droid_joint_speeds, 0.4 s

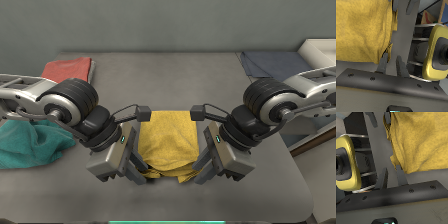R joints 99 50 -114 143 -79 50 -3, 199 -72 829, -29 42 -86, 95 0 -33, 24. L joints 84 50 -98 142 -84 60 1, 198 62 829, -29 -42 -86, -95 0 32, 24. Torso joints 307. Base. Head 0 53. Camera 115 0 1172, 61 0 -80, 0 -100 0

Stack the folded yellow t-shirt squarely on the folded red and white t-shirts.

[0.16, 0.09, 0.07, 0.04, 0.26, 0.09, -0.08, 0.78, 0.17, 0.07, 0.07, 0.05, 0.25, 0.05, -0.03, 0.78, 0.001, 0.000, 0.000, 0.000, 0.00, 0.00]
